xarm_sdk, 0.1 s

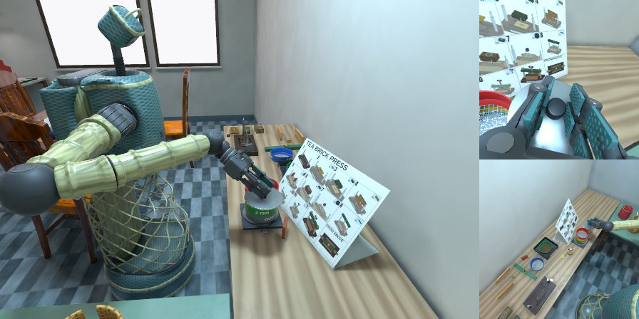R 686 -487 214, 76 -30 -57, -37 -93 0, 26. Camera 634 -1196 689, -4 89 -46, 100 4 -1
arm.set_servo_cartesian([686.0, -487.0, 213.7, 179.7, -55.0, -21.5])
arm.set_gripper_position(199)

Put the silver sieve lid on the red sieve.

arm.set_servo_cartesian([685.9, -431.4, 216.3, 179.8, -55.0, -17.5])
arm.set_gripper_position(144)
